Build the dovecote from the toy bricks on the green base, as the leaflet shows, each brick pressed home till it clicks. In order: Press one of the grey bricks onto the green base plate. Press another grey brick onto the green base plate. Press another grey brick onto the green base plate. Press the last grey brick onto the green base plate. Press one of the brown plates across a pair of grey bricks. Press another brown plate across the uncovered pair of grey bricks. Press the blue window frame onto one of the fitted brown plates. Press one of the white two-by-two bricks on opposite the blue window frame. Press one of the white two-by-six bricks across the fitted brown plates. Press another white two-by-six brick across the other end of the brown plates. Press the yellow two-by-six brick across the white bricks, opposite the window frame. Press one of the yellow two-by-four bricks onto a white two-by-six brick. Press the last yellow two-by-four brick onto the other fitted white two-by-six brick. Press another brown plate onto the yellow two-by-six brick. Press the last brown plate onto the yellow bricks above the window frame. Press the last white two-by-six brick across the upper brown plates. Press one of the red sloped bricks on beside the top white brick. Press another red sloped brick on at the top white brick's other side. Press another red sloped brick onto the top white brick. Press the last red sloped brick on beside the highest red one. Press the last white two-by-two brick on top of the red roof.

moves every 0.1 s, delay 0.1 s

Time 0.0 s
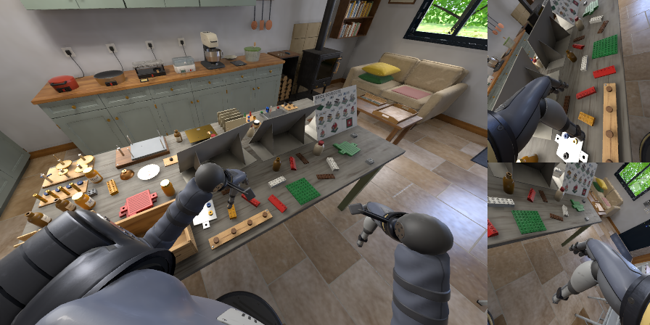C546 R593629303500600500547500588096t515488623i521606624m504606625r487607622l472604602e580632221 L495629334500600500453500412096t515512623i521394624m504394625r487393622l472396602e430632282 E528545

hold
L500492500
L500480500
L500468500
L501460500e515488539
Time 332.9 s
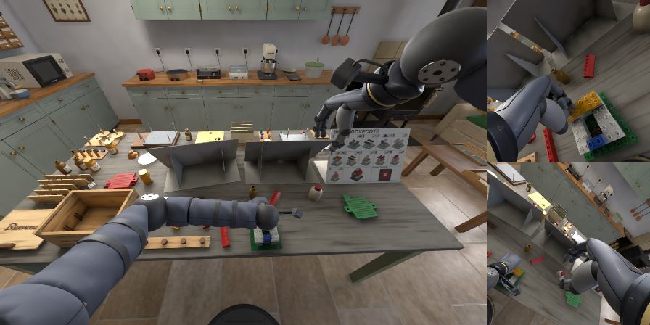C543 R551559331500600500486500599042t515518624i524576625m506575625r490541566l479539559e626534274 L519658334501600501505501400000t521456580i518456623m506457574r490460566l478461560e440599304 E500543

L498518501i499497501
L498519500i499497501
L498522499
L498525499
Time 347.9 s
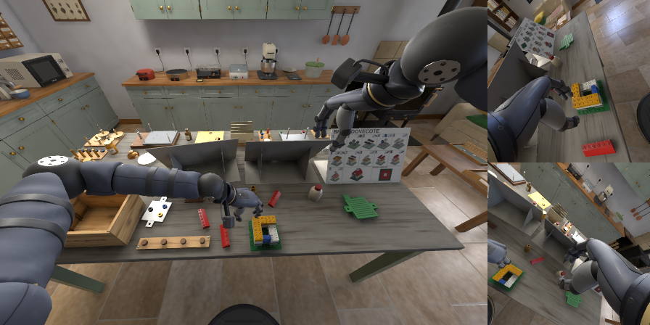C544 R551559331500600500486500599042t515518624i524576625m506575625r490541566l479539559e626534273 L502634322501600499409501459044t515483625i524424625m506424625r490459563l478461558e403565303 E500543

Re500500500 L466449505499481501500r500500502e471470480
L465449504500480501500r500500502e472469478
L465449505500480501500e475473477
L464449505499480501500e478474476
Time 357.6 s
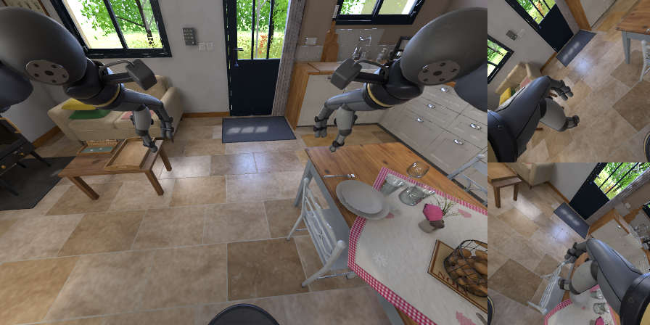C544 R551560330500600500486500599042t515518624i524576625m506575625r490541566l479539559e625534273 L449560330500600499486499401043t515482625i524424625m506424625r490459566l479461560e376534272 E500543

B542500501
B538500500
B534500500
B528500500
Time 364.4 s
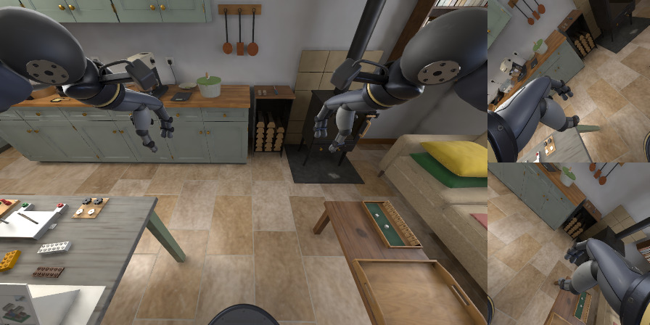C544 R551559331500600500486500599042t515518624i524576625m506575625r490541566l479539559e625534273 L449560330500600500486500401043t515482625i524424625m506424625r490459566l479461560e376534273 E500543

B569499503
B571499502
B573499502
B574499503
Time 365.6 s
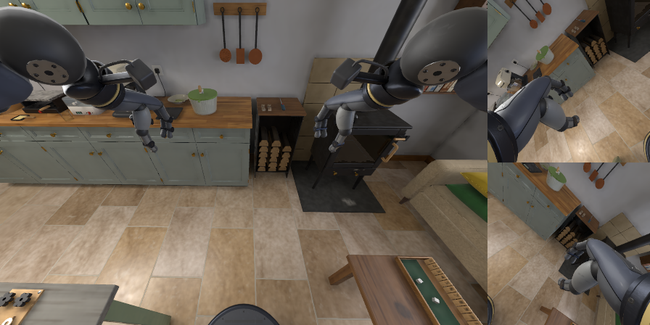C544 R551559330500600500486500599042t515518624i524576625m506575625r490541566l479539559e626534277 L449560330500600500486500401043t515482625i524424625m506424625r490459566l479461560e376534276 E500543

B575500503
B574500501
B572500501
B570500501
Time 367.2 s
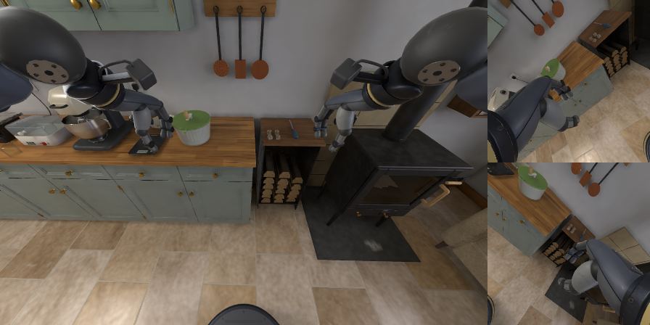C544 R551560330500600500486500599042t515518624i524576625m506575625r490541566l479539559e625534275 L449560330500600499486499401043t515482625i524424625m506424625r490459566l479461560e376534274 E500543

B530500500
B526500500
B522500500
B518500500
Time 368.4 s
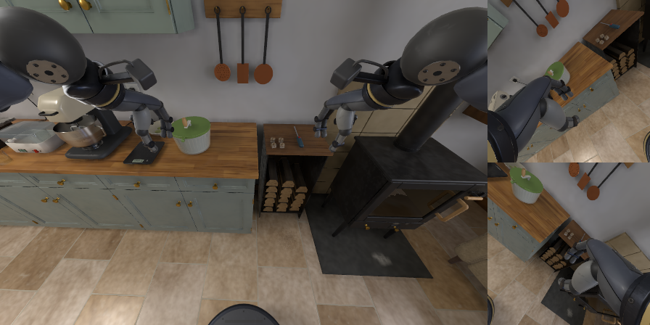C543 R551559331500600500486500599042t515518624i524576625m506575625r490541566l479539559e625534275 L449559330500600500486500401043t515482625i524424625m506424625r490459566l479461560e375534272 E500543

B515500534
R499500501 L499500500 B517500541
R499500501 B519501548
B521501553
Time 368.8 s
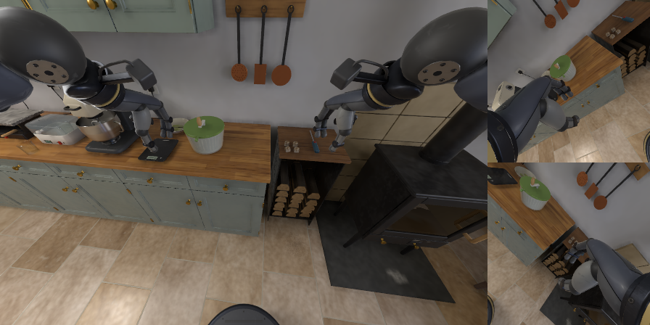C544 R551559331500600500486500599042t515518624i524576625m506575625r490541566l479539559e625534273 L449560330500600500486500401043t515482625i524424625m506424625r490459566l479461560e375534272 E500543

L498500500 B524501558
B526501563
R499500501 L499501501 B529502569
B530502574
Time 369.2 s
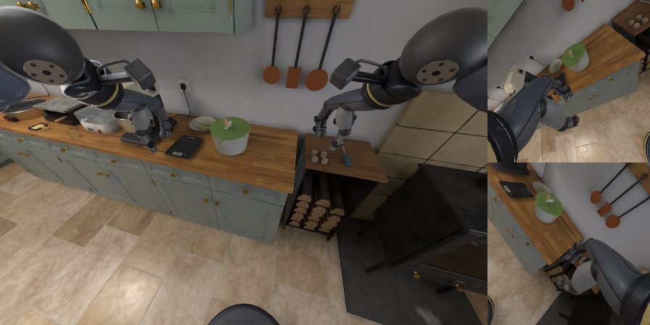C544 R551559331500600500486500599042t515518624i524576625m506575625r490541566l479539559e623534278 L449559329500600500486500401043t515482625i524424625m506424625r490459566l479461560e374534270 E500543

B532502576
B533503579
B534503583
B534503584
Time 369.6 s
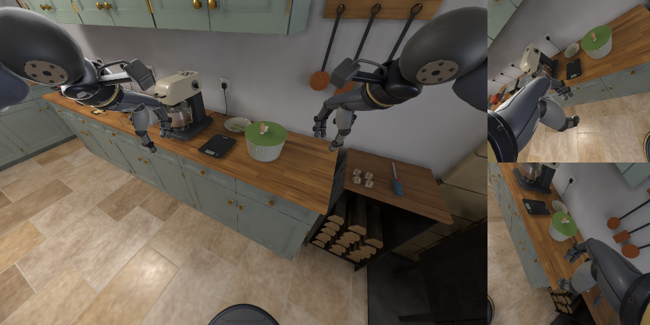C544 R551559331500600500486500599042t515518624i524576625m506575625r490541566l479539559e625534273 L449560330500600500486500401043t515482625i524424625m506424625r490459566l479461560e375534272 E500543

R498500500 B535503584
B536503586
B537503586
B537503586
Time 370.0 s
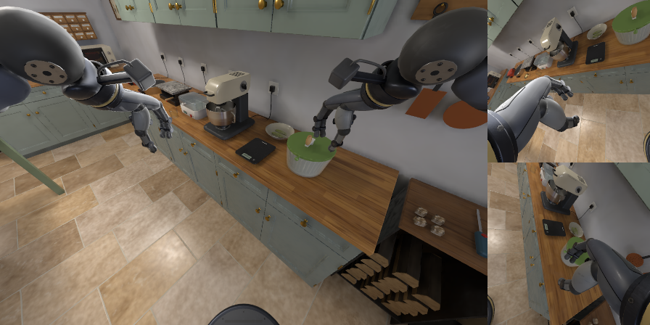C544 R551560331500600500486500599042t515518624i524576625m506575625r490541566l479539559e623534280 L449560330500600500486500401043t515482625i524424625m506424625r490459566l479461560e373534270 E500543

B536503585
B535503584
B534503581
B534503579
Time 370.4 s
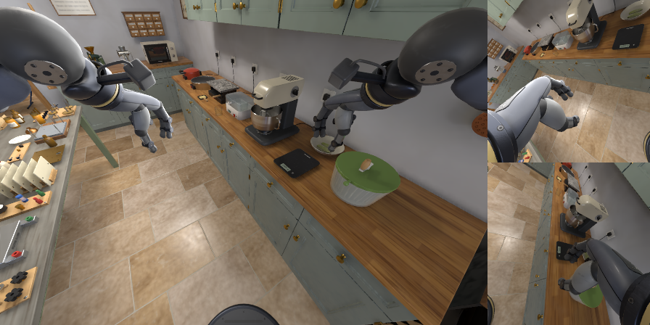C544 R551560331500600500486500599042t515518624i524576625m506575625r490541566l479539559e623534279 L449560329500600499486499401043t515482625i524424625m506424625r490459566l479461560e373534270 E500543

B533503576
B531503572
B529503568
R500499498 B527503564
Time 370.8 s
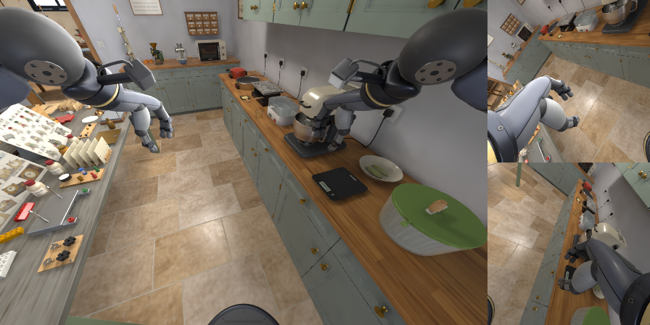C544 R551560331500600500486500599042t515518624i524576625m506575625r490541566l479539559e623534278 L449560329500600499486499401043t515482625i524424625m506424625r490459566l479461560e374534270 E500543

B526502559
B524502553
R501500499 B521502548
B518502544
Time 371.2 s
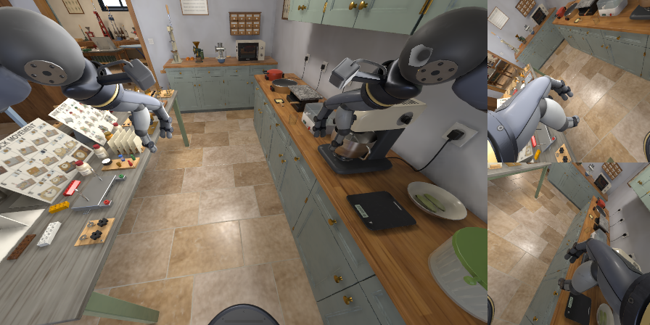C544 R551559331500600500486500599042t515518624i524576625m506575625r490541566l479539559e625534273 L449560330500600500486500401043t515482625i524424625m506424625r490459566l479461560e376534272 E500543

L501499499 B516502538
B513502532
B510501525
R501500499 B508501518
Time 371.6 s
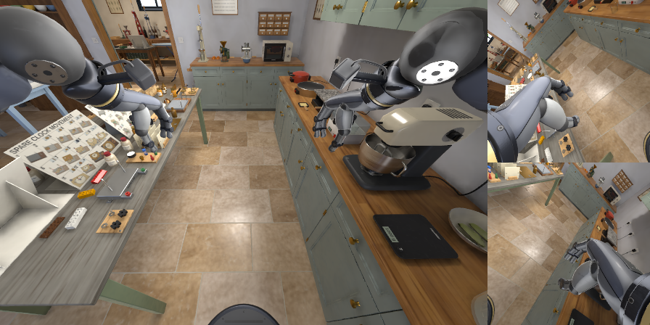C544 R551560331500600500486500599042t515518624i524576625m506575625r490541566l479539559e625534274 L449560330500600499486499401043t515482625i524424625m506424625r490459566l479461560e375534271 E500543

B505501513
R502500499 L502500500
hold
R501499498
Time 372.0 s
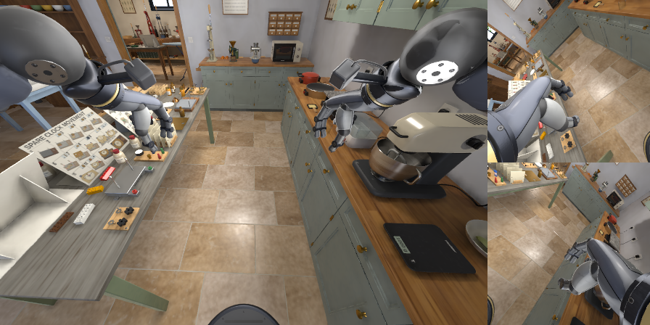C544 R551560331500600500486500599042t515518624i524576625m506575625r490541566l479539559e625534273 L449560330500600499486499401043t515482625i524424625m506424625r490459566l479461560e376534272 E500543

hold
hold
hold
hold
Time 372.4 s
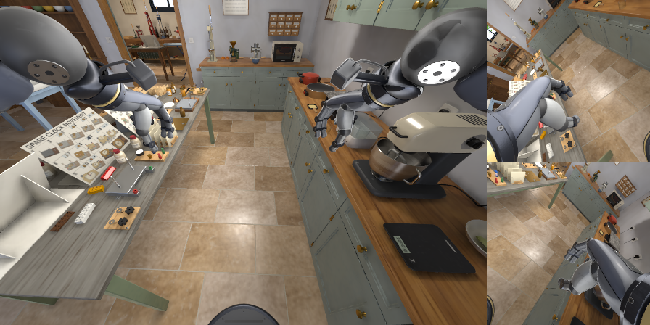C544 R551560331500600500486500599042t515518624i524576625m506575625r490541566l479539559e625534273 L449560330500600500486500401043t515482625i524424625m506424625r490459566l479461560e376534272 E500543

hold
hold
B502500502
B509500510
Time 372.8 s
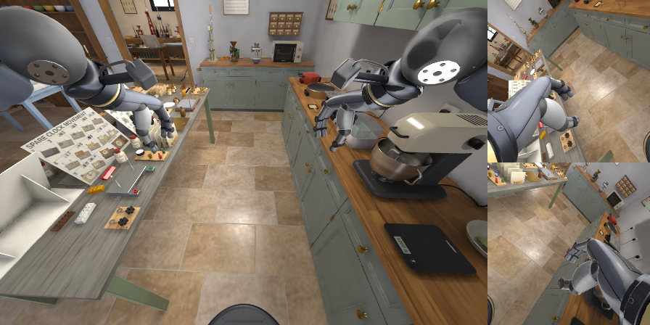C544 R551559331500600500486500599042t515518624i524576625m506575625r490541566l479539559e625534274 L449560330500600500486500401043t515482625i524424625m506424625r490459566l479461560e375534272 E500543

B519500520
B530501529
R497502506 B540501537
L498502505 B548501546
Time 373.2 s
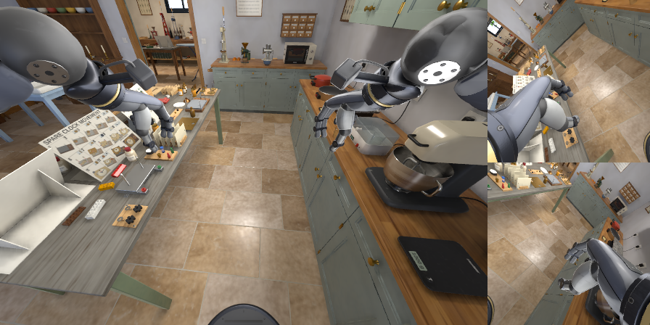C543 R551559331500600501486499599042t515518624i524576625m506575625r490541566l479539559e625534275 L449559330500600500486500401043t515482625i524424625m506424625r490459566l479461560e375534274 E500543

B555502555
R499500501 B561503564
B565503570
L497501501 B568503573
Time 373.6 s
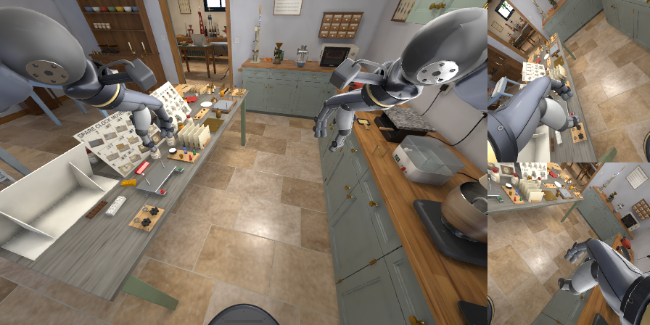C543 R551560331500600500486500599042t515518624i524576625m506575625r490541566l479539559e625534274 L449559330499600500486500401043t515482625i524424625m506424625r490459566l479461560e375534273 E500543

B568504575
B566504575
B563504571
B559503565
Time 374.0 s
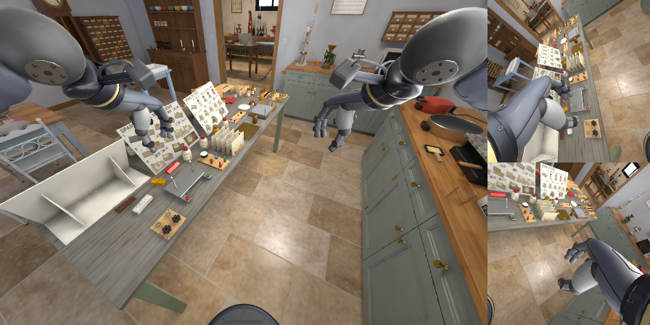C544 R551560331500600500486500599042t515518624i524576625m506575625r490541566l479539559e625534273 L449560330500600499486499401043t515482625i524424625m506424625r490459566l479461560e375534271 E500543

B552502558
B544502550
B535501541
B525501529
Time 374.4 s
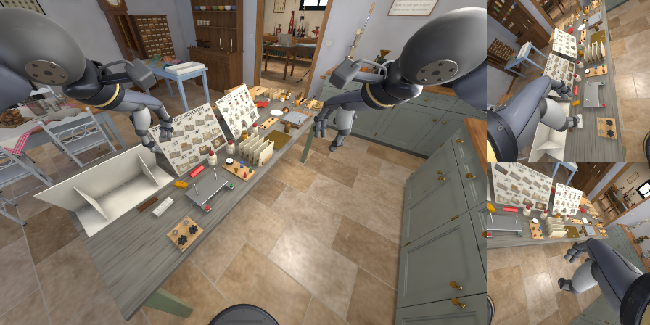C544 R551560331500600500486500599042t515518624i524576625m506575625r490541566l479539559e625534272 L449560329500600499486499401043t515482625i524424625m506424625r490459566l479461560e376534271 E500543

B515500517
R502498495 L502498496
hold
hold
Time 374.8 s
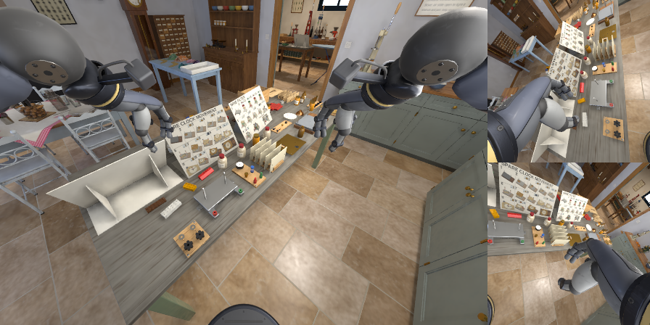C544 R551560330500600500486500599042t515518624i524576625m506575625r490541566l479539559e626534272 L449560330500600499486499401043t515482625i524424625m506424625r490459566l479461560e376534271 E500543

hold
hold
R499501502 L499501502
hold
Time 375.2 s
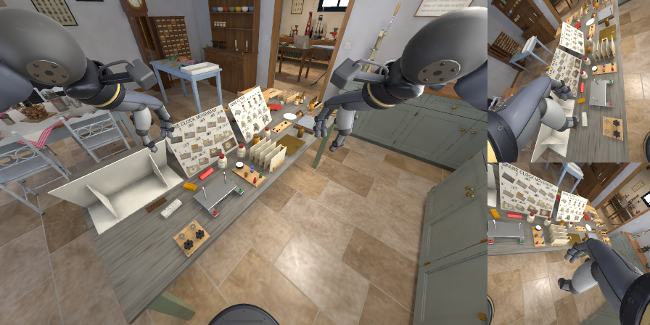C544 R551559331500600500486500599042t515518624i524576625m506575625r490541566l479539559e626534273 L449560330500600500486500401043t515482625i524424625m506424625r490459566l479461560e376534272 E500543

hold
hold
hold
L496515510500501500500
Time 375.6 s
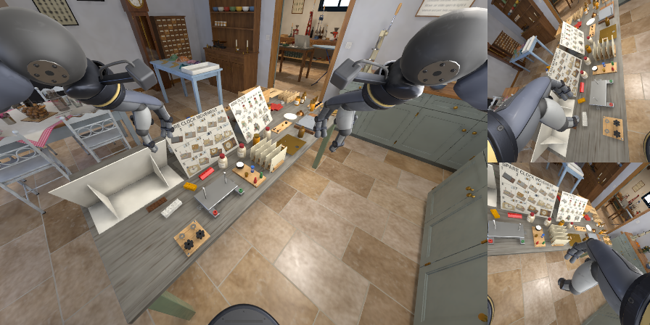C544 R551559331500600500486500599042t515518624i524576625m506575625r490541566l479539559e625534273 L449560330500600500486500401043t515482625i524424625m506424625r490459566l479461560e376534273 E500543

L492531521500502500500
L489544528500502500500m500500501
L488549531500503500500
L488552532500503500500e497521503
